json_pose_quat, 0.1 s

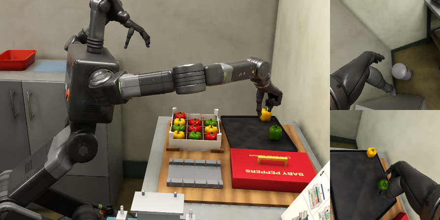R 659 -291 933, -1 0 -100, 91 42 -1, 30, tips 15 15 125, 15 78 125, 7 43 74, -10 40 66, -22 39 60. L 324 432 1050, 0 0 -100, -100 0 0, 96, tips 15 12 123, 21 -106 124, 4 -106 125, -13 -107 122, -28 -104 102. Base. Camera -146 -1572 1517, 28 89 -37, 96 -29 1
{"right": {"position": [0.659, -0.291, 0.933], "rotation": [0.003, -0.540, -0.841, 0.002], "gripper": 0.030, "thumb": [0.015, 0.015, 0.125], "index": [0.015, 0.078, 0.125], "middle": [0.007, 0.043, 0.074], "ring": [-0.010, 0.040, 0.066], "little": [-0.022, 0.039, 0.060]}, "left": {"position": [0.324, 0.432, 1.050], "rotation": [0.001, 0.707, -0.707, 0.000], "gripper": 0.096, "thumb": [0.015, 0.012, 0.123], "index": [0.021, -0.106, 0.124], "middle": [0.004, -0.106, 0.125], "ring": [-0.013, -0.107, 0.122], "little": [-0.028, -0.104, 0.102]}, "base": [0.000, 0.000, 0.000]}

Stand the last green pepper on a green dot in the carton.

{"right": {"position": [0.691, -0.315, 0.920], "rotation": [0.000, -0.541, -0.841, 0.001], "thumb": [0.015, 0.016, 0.125], "middle": [0.007, 0.044, 0.074], "ring": [-0.010, 0.040, 0.065], "little": [-0.021, 0.039, 0.060]}, "left": {"position": [0.325, 0.432, 1.050]}}
